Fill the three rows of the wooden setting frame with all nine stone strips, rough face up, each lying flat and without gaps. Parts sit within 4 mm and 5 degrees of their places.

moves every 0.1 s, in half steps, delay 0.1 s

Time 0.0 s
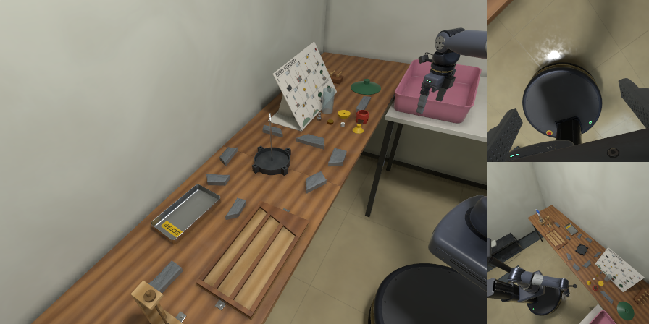C540 R652657497500600501582499557110e666572419

hold
B504499504
B514497514
B528495527
R498502504 B541494539
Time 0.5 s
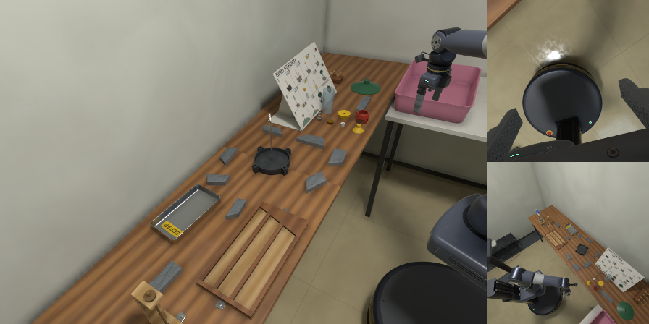C540 R645657501500600501579499561110e662572424

B550493548
B557492555
B560492558
B559492558
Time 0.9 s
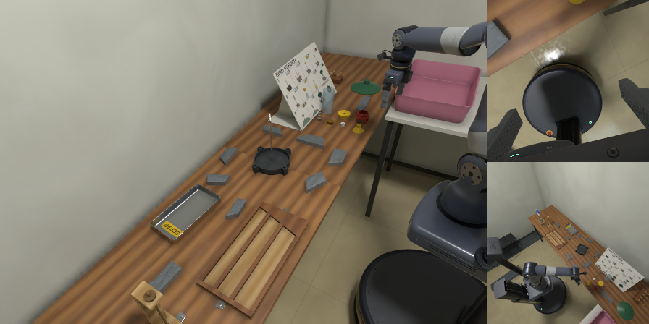C540 R615657516500600501569499573110e645572442

B554492554
B547493546
B537495535
B525496524
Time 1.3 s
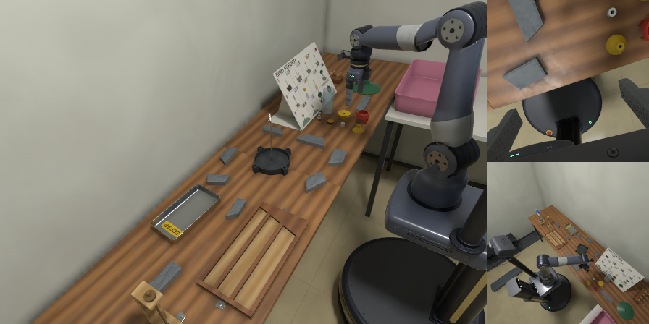C540 R590657524500600501559499581110e630572453

B511498511
hold
hold
hold
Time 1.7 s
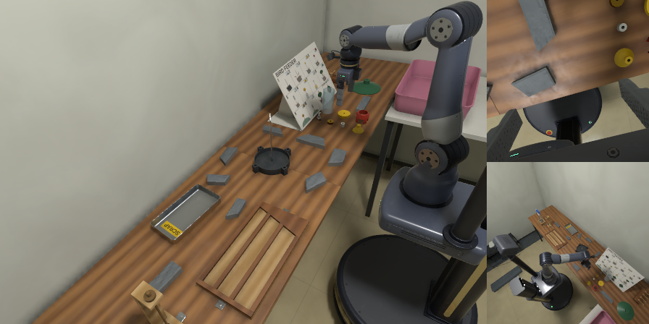C540 R584657525500600501556499583110e625572456

hold
hold
hold
R509504511500502500460
R517510525500504500460
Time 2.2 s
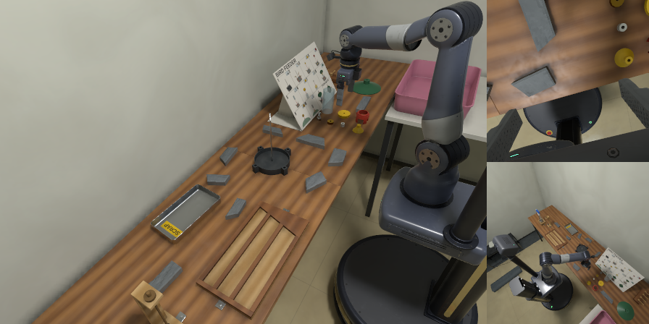C540 R584657525500600501556499583110e624572457

R527518544500514500462
R536524558500524500500
R538528559500532500500
R535526554500536500500
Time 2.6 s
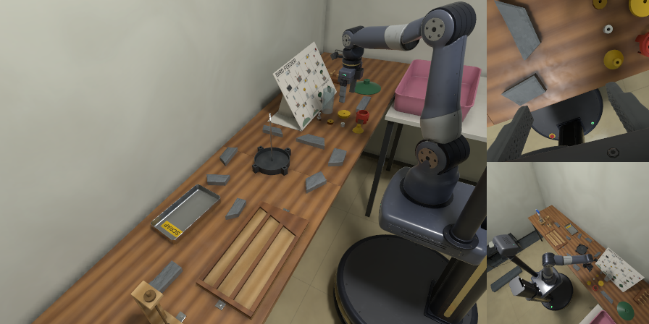C540 R589660534500600500564500577079e624574463

R534526552500538500500
R534526552500538500500
R533526550502538499500
R533528550502538499500
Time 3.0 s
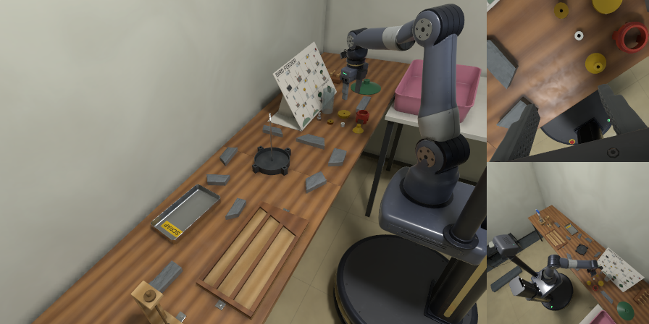C540 R597667547500600500585500553068e623578475

R533530550500538500500
R531528551500538500500
R530528549502538499500
R533530550502538499500
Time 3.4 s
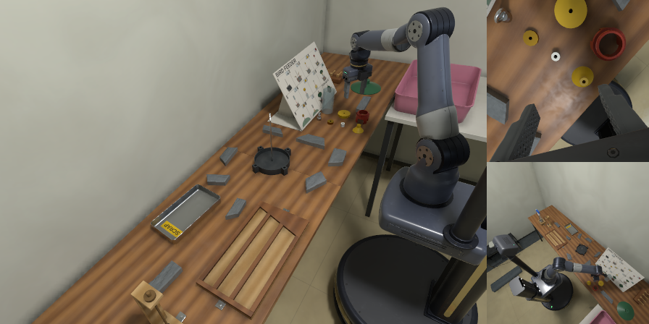C540 R604673558500600500597500526068e624583485

R533530550500538500500
R533528550500538500500
R532528548500538500500
R533526550500538500500
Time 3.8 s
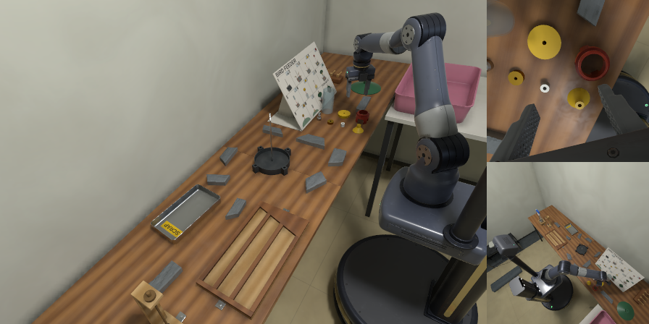C540 R610679568500600499600500501068e625588492

R534528552500538500500
R533526550502536499500
R533526550502538499500
R533526550502538499500
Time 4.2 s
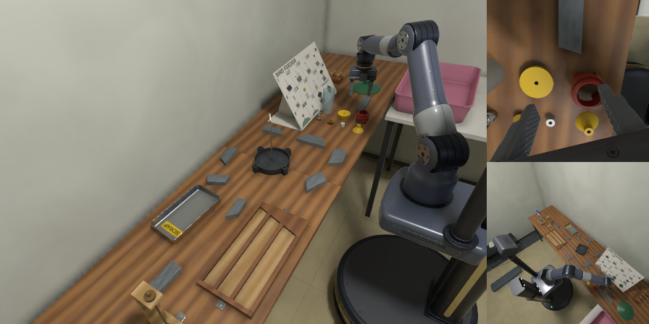C540 R617685579500600499596500473068e628596502

R532534553500532500500
R533538550500526500500
R524536535503518501500
R512528516
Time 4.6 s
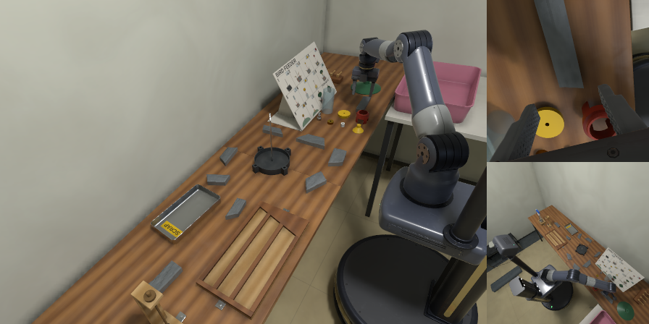C540 R625694592500600499586499448068e631609513

R503516505500502500500
R500504500500500500500
hold
hold
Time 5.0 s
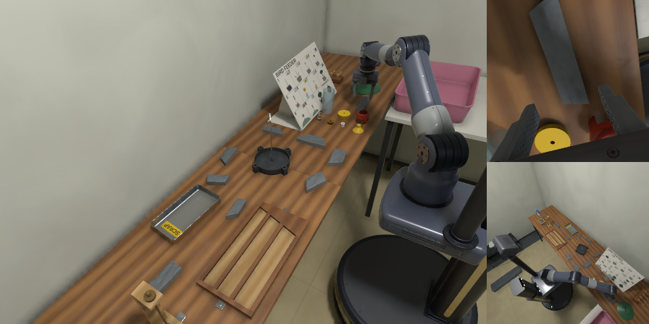C540 R626697593500600500585500447068e631611514

hold
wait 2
R501496497
hold
hold
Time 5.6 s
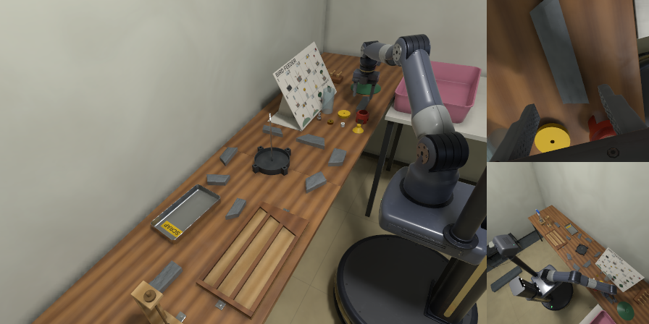C540 R626696593500600500585500447068e631610514

hold
R504506502500500500486
R509516506
R512530512
R514538515
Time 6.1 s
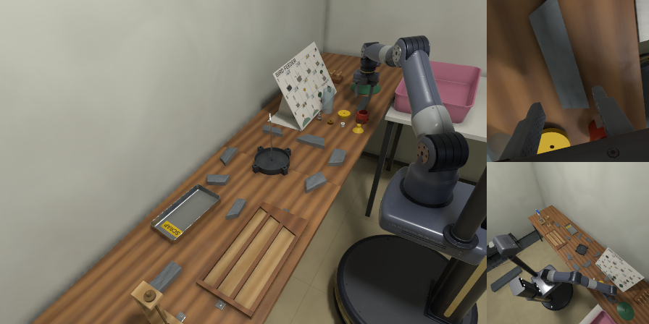C540 R628700595500600500585500447054e632613516

R511534510500498500500
R507524503
hold
R501502497
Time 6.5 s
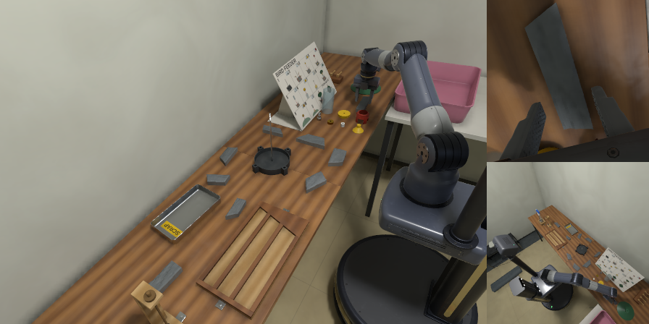C540 R629706596500600499585500448054e633617518

hold
hold
R501502502
R503508505502500499500
R504516507
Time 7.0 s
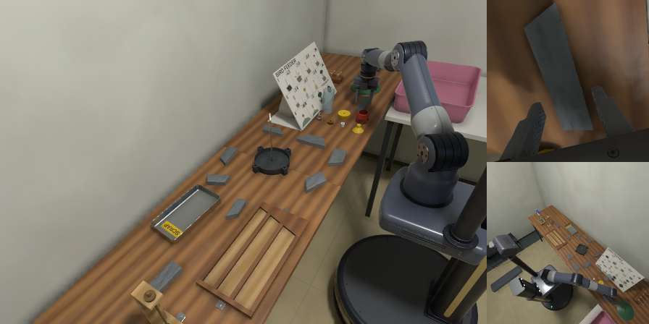C540 R629706597500600500585500448054e633618519

R504522507502500499492
R505520504
R503514501
hold
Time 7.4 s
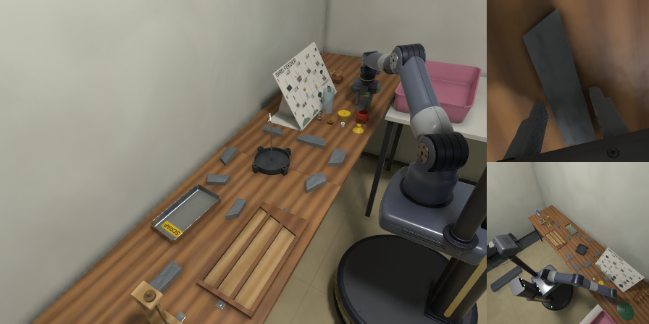C540 R630711598501600500585500448046e633621520

hold
R499498498500500500460
R500498500500500500460
R500498500500500500463
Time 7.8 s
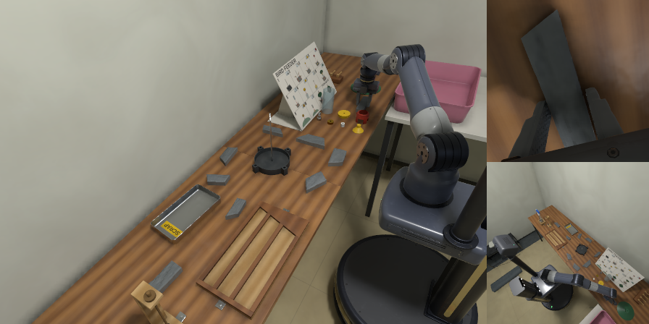C540 R630711598501600500585500448037e633621520

hold
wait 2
R501486497
R499468498
R497436495500498500500
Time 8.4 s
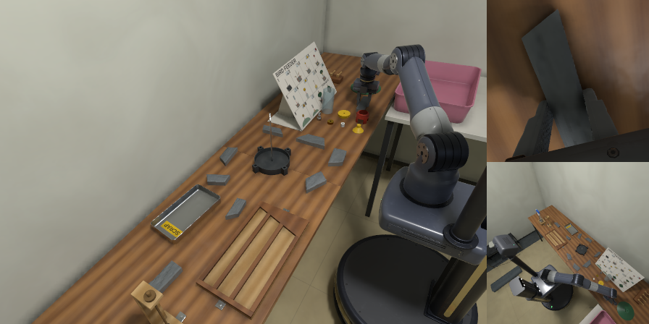C540 R630710598501600500585500448036e633620520

R491414489500494500500
R475412475500488500500
R459426460500482500500
R444452443500476500500
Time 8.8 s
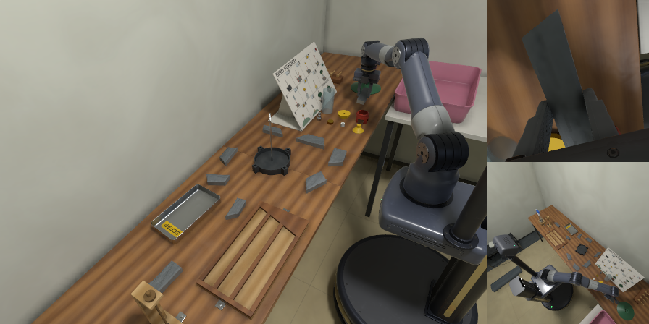C540 R628695596500600500588500452036e632613515

R434476430499468498500
R436494427499464498500
R442498432499462498500
R446500435499462498500
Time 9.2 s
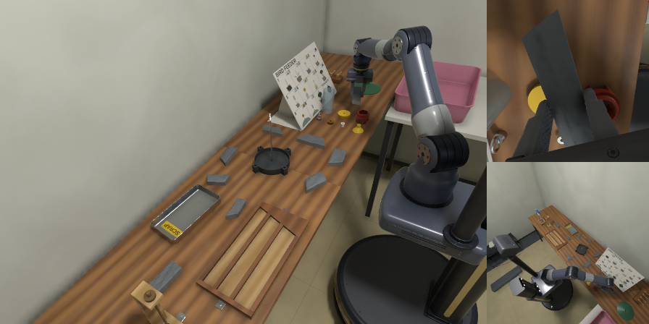C540 R614690583501600500596499472036e626600505

R448500434501462497500
R448498434502462499500
R449496435500464500500
R448496434499464498500
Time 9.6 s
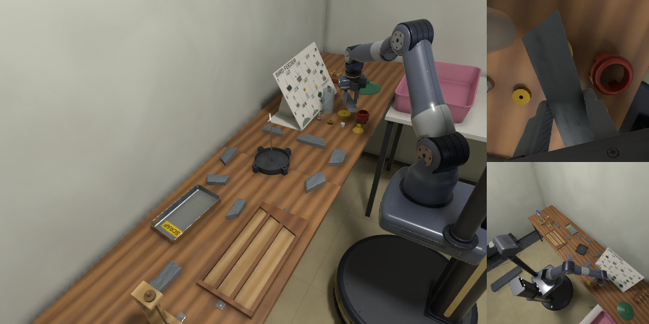C540 R601690567503600501600497504036e619591494

R449498433499462498500
R450496434500462500500
R450496434502462499500
R449494433502462499500
